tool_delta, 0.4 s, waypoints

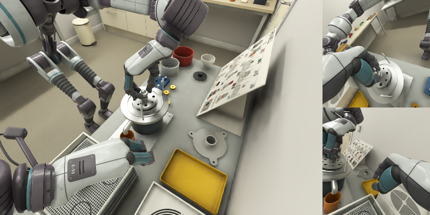R -63 360 135, 36 87 32, 89 -43 16, 15, tips 21 40 153, 30 76 154, 6 75 154. L -57 352 363, 0 100 -3, 91 1 42, 14, tips 22 -41 152, 34 -73 154, 8 -77 154. Base. Camera 540, 0 77 63, 100 -1 0

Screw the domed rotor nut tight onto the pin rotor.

R500499500t500500500i500500500m500500500 L500496500499502497487t501500500i501500500m500501500 B500500500
